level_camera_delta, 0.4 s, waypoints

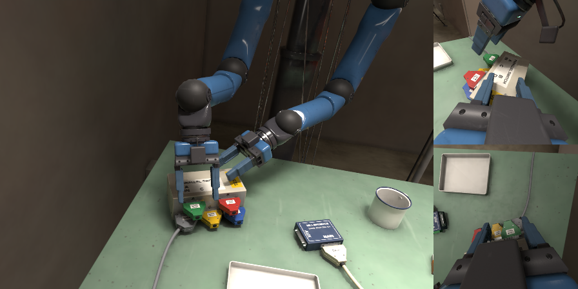R 3 472 557, 13 89 -45, -99 6 -16, 68. L 67 478 677, -76 42 -49, -55 0 84, 50. Camera 584, 5 51 86, 100 -10 0

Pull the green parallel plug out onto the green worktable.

R498514508498488506500 L500518500499499499500
